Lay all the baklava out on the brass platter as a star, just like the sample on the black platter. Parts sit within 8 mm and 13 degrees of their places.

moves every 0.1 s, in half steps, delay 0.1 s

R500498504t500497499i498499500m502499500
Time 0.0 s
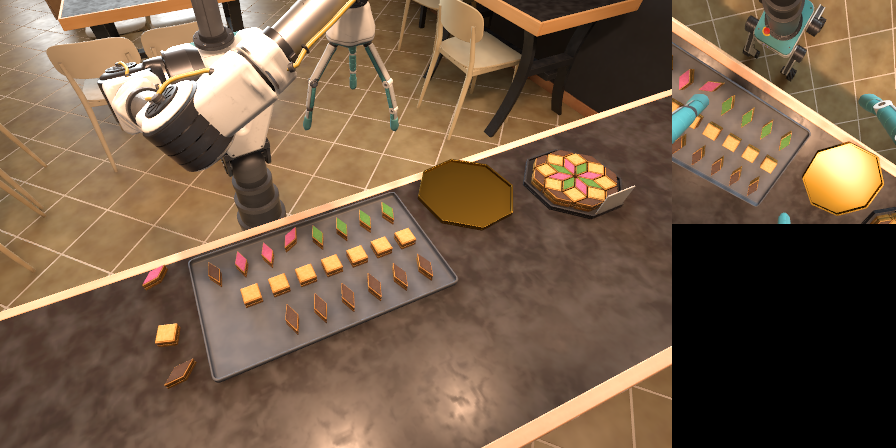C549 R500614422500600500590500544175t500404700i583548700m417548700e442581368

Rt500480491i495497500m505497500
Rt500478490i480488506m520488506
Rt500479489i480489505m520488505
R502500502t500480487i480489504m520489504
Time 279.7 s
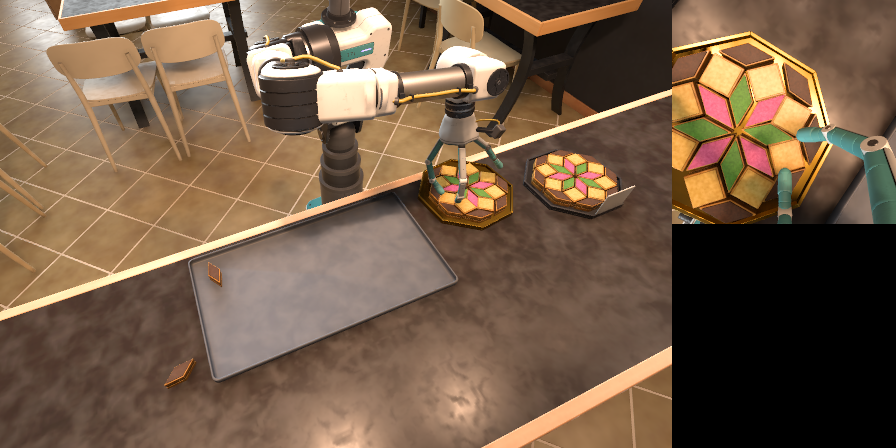C549 R562671418511597479412500452116t500362677i519511700m472517698e476586393

R491502507m498501500
R491502507
R491502507
R491502507m497501501
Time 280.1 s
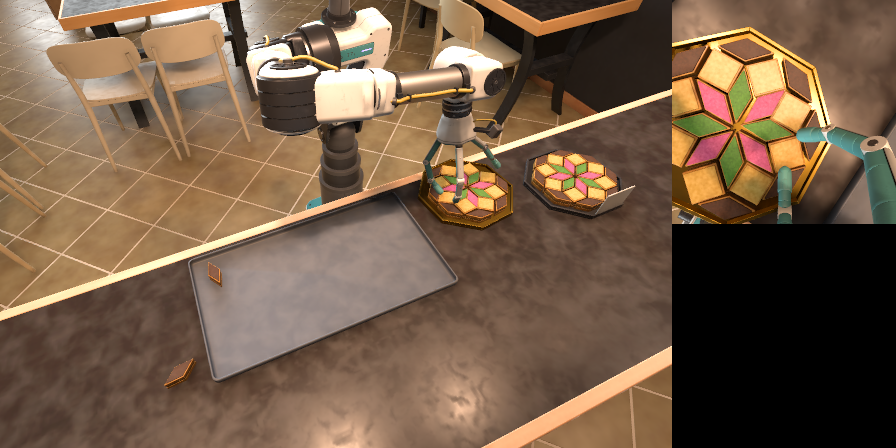C549 R561671418512597479412500452114t500362677i519511700m474516697e475586392

hold
hold
Rm498501501
hold
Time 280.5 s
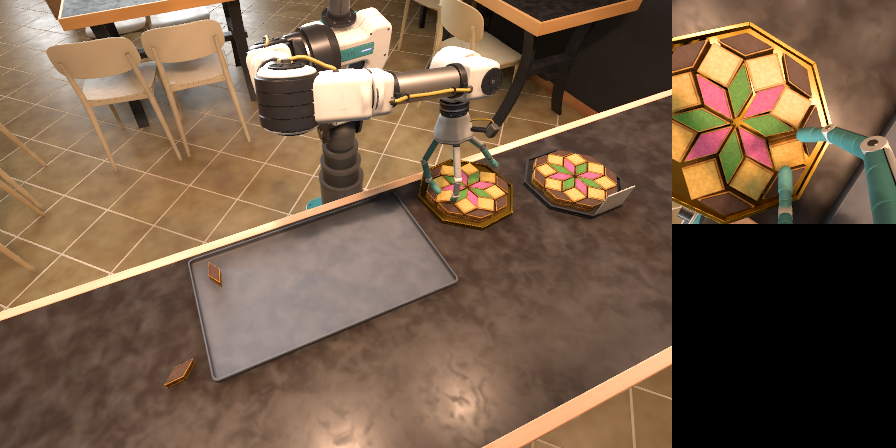C549 R560671419511597479412500452114t500362677i519511700m475517697e475586392

hold
R502498502
R502494500
R504488500
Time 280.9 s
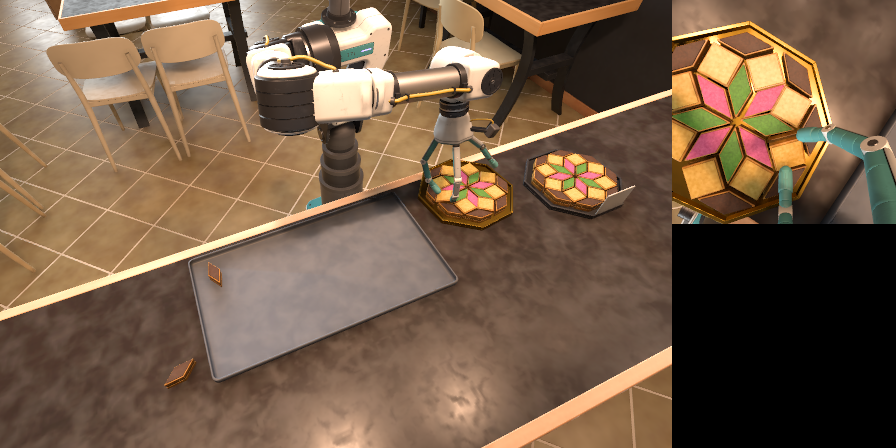C549 R560671419511597479412500452114t500362677i519511700m475517697e475586392

R502482502m499500500
R502470502
R502462502
R502466502
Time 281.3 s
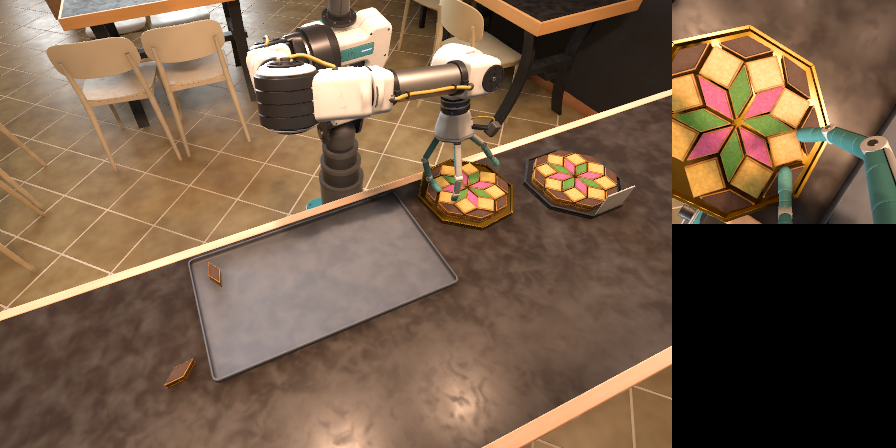C549 R560669419511597479412500452115t500362677i519511700m473517698e475585393

hold
hold
hold
hold
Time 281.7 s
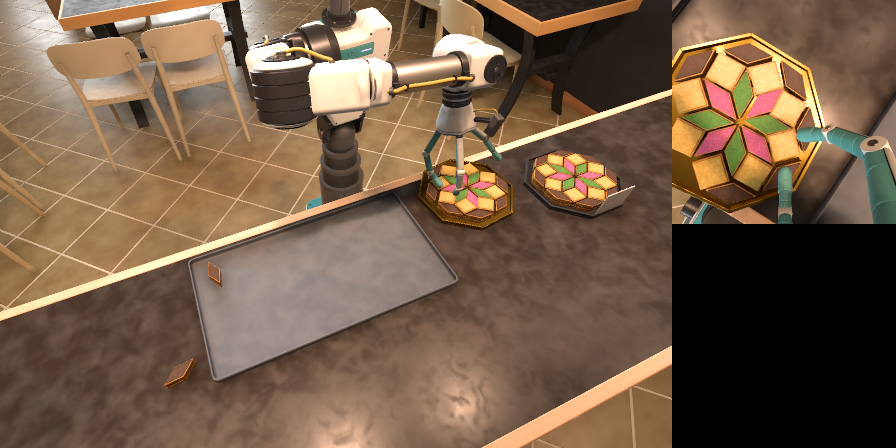C549 R560665418512597479412500452115t500362677i519511700m473517698e474584393

R480490496500508500500
R459484486502518502500
R424480471502532502500e428486494
R397482461504542502500e402490492
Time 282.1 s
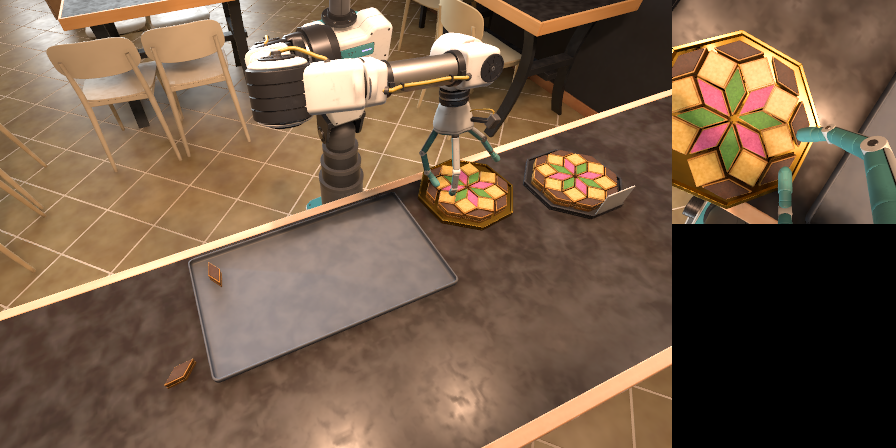C549 R557664417510597479410500456115t500362677i519511700m473517698e472583393

R372488449504552502500e374494491
R354492443506560503500
R345496439506564503500
R341498438506566503500
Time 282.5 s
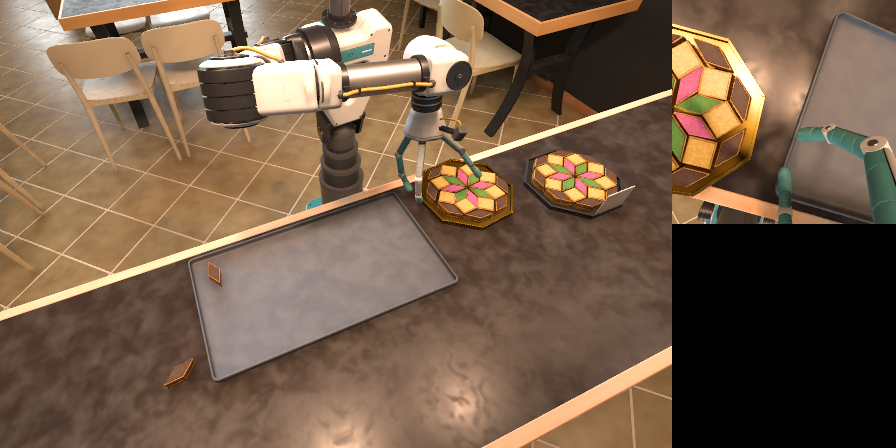C549 R536662409504598479401500483115t500362677i519511700m473517698e454582392

R339498436506566501500e334528520
R339496436506568501500
R339496438506568501500
R339498438508566501500
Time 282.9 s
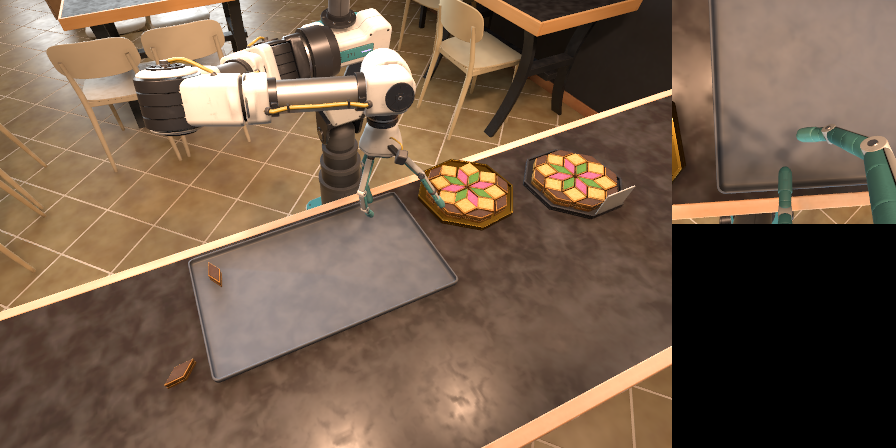C549 R510662399498598483402501519115t500362677i519511700m473517698e428586394

R341498436506566501500
R339498436506566499500e354560570
R339496436504566498500e363562577
R337496436504566498500e375564582
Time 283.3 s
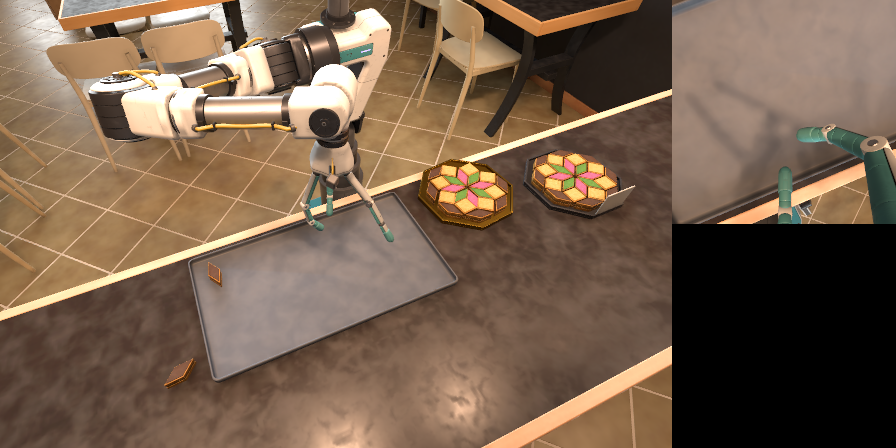C549 R484662389493599489415500553115t500362677i519511700m473517698e404594403

R337496436504566498500e387568583
R337496436504566496500e403564584
R337498438504566496500
R339500438502566496500
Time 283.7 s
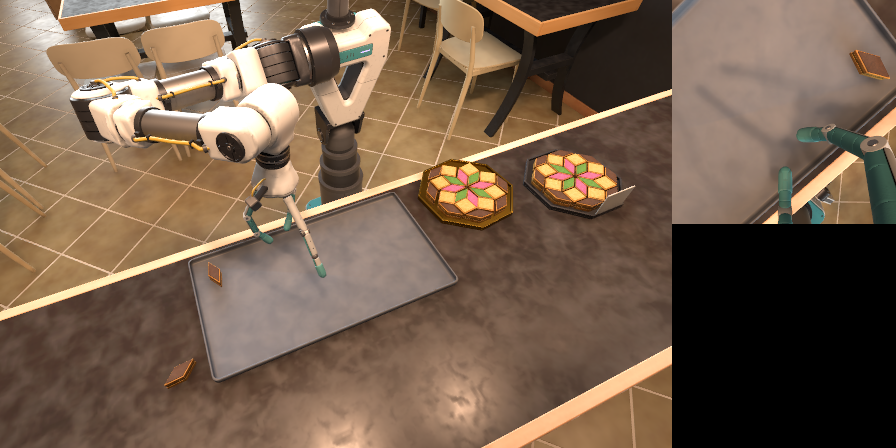C549 R458662379493600494439500579115t500362677i519511700m473517698e385604416

R346508441502562496500
R360518446502558498500
R383530456502548498500
R410534468500536500500
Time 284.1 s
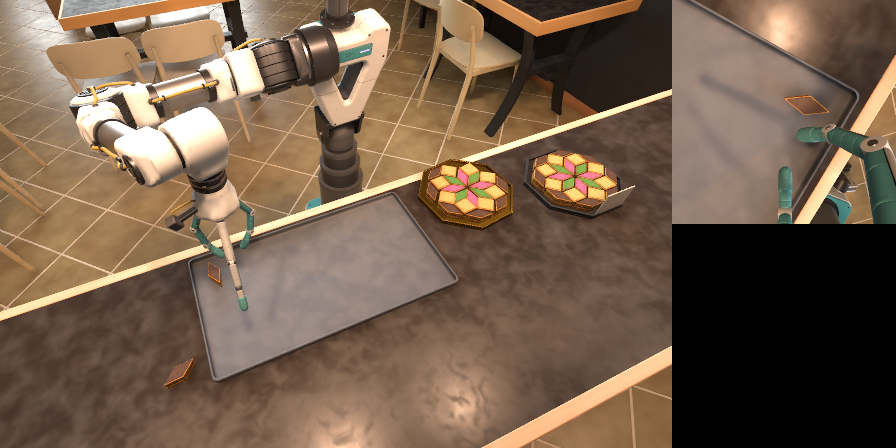C549 R434664370495600499469500595115t500362677i519511700m473517698e375614427

R445526481498522500500
R473514492
hold
hold
